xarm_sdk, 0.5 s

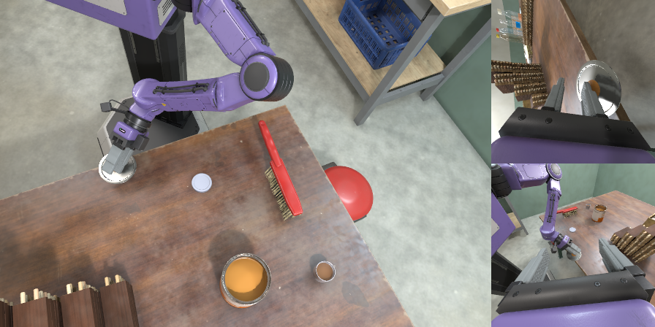R 429 -27 350, -11 89 -44, 95 22 20, 94. L 435 179 32, 84 -16 -52, -51 11 -85, 34. Camera 717 552 917, -44 -6 -90, -35 93 11
right.set_servo_cartesian([429.5, -27.0, 349.8, 155.0, -61.0, 125.4])
right.set_gripper_position(850)
left.set_servo_cartesian([435.0, 179.3, 32.4, -121.5, 0.5, -100.9])
left.set_gripper_position(307)

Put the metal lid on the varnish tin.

right.set_servo_cartesian([430.5, -27.5, 349.6, 155.1, -61.0, 125.3])
left.set_servo_cartesian([432.0, 172.4, 30.5, -122.4, 0.0, -102.2])
left.set_gripper_position(325)
